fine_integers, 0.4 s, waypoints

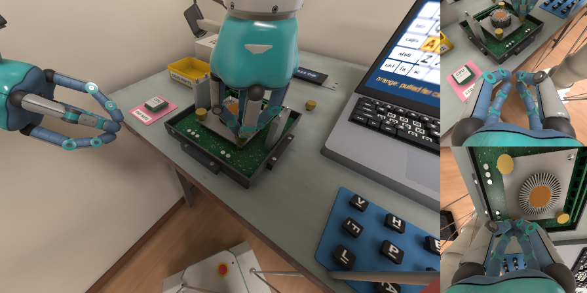R 290 -119 911, 0 0 -100, -38 -93 0, 2, tips 0 -8 123, 6 0 124, 0 8 124, -6 0 124. L 366 58 906, -23 -79 -57, -80 -19 57, 14, tips 0 14 123, 13 0 123, 0 -14 123, -14 0 123. Base. Head -21 50. Camera 147 -28 1065, 60 -23 -77, -36 -93 0
29001,-11883,91053,30807,-6073,50,215,0,-803,12342,559,0,12371,0,752,12369,-595,0,12362,36609,5837,90629,18900,-11220,2895,1402,0,1351,12332,1338,0,12307,0,-1391,12298,-1361,0,12286,0,0,0,-3716,8730

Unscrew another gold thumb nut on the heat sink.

29113,-11898,91140,31137,-3965,36,0,0,-203,12143,-229,0,12000,0,-42,11998,194,0,12051,36733,5826,90601,18901,-11216,2886,1410,0,1350,12307,1381,0,12291,0,-1403,12296,-1372,0,12284,1,0,1,-3716,8727
